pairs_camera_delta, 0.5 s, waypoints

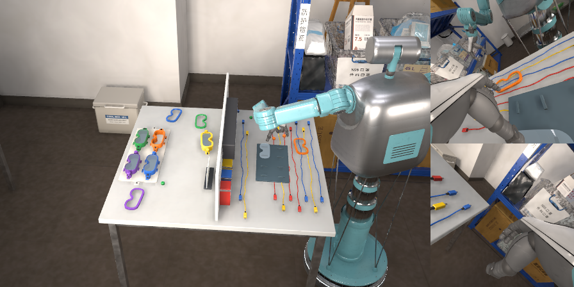R 709 -125 2492, -1 80 59, 2 -59 80, 60, tips 15 9 125, 21 84 126, 4 84 125. L 335 -34 2367, -1 80 60, -93 21 -29, 72, tips 15 12 123, 15 -106 123, 6 -44 74. Base. Camera 1483, 1 -80 -60

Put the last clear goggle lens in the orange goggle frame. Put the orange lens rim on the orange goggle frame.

R: position x=+0 y=+0 z=-1 rotation rx=+0.1 ry=+0.0 rz=+0.0 thumb thumb_x=+0 thumb_y=+1 thumb_z=+0 index index_x=+0 index_y=+0 index_z=+0 middle middle_x=+0 middle_y=+0 middle_z=+0 | L: position x=+0 y=+0 z=-1 rotation rx=+0.1 ry=+0.0 rz=+0.0 grip=-1 thumb thumb_x=+1 thumb_y=-1 thumb_z=+0 index index_x=+0 index_y=+1 index_z=+1 middle middle_x=+0 middle_y=+0 middle_z=-1 | base forward=+11 left=-1 turn_left=+0.1
